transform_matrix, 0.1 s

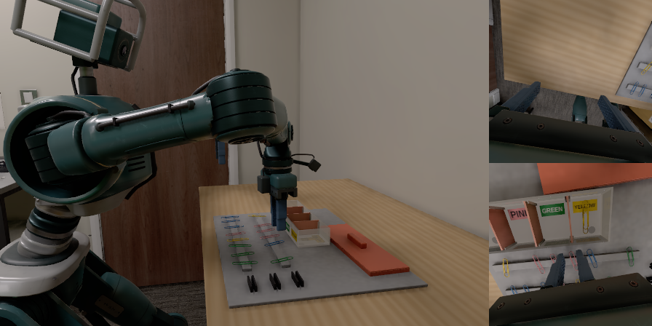R 444 -94 43, 1 -1 -100, 12 -99 1, 22. L 344 282 146, 0 0 -100, 0 -100 0, 110. Base. Camera 258 -800 305, 15 98 -16, 99 -16 -2
right matrix: 0.993 0.116 0.008 0.444 0.116 -0.993 -0.010 -0.094 0.007 0.010 -1.000 0.043; gripper: 0.022
left matrix: 1.000 0.000 -0.001 0.344 0.000 -1.000 0.000 0.282 -0.001 0.000 -1.000 0.146; gripper: 0.110
base: 0.000 0.000 0.000

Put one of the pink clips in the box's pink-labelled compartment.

right matrix: 0.992 0.124 0.008 0.444 0.125 -0.992 -0.010 -0.094 0.007 0.010 -1.000 0.038
